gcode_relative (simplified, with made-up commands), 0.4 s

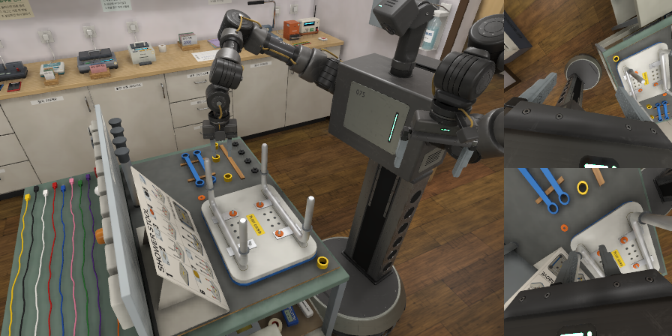R 525 -282 232, 0 0 -100, -88 48 0, 41. L 301 280 437, 0 0 -100, 64 -76 0, 110. Base. Camera 937 553 876, -43 -67 -61, -84 54 -1

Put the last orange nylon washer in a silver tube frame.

T1 G91 G1 X32.6 Y-42.0 Z-73.5
